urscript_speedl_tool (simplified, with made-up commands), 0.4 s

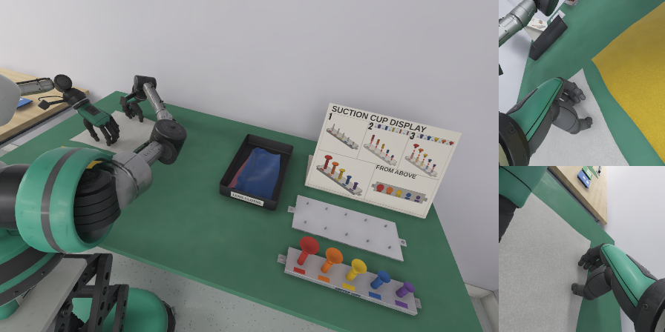R -434 603 928, 5 99 14, -90 -2 43, 40, tips 15 19 124, 21 74 125, 4 74 125, -13 75 122, -28 76 109. L -494 603 747, 1 100 0, -96 1 30, 40, tips 15 -19 124, 21 -74 125, 4 -75 125, -12 -75 122, -28 -77 109. Base. Camera 619, 8 67 74, 99 -11 0

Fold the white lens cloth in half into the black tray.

right: speedl(in_tool([0.001, -0.001, 0.011, 0.00, 0.00, 0.00]), a=5)
right: rq_move(149)
right: set_thumb([0.003, 0.000, 0.002])
right: set_index([0.000, 0.000, 0.000])
right: set_middle([0.000, 0.000, 0.000])
right: set_ring([0.000, 0.000, 0.000])
right: set_little([0.000, 0.000, 0.000])
left: speedl(in_tool([0.000, 0.001, 0.014, 0.00, 0.00, 0.00]), a=5)
left: rq_move(148)
left: set_thumb([0.000, 0.000, 0.000])
left: set_index([0.000, 0.000, 0.000])
left: set_middle([0.000, 0.000, 0.000])
left: set_ring([0.000, 0.000, 0.000])
left: set_little([0.000, 0.000, 0.000])
set_base([0.000, 0.000, 0.000])
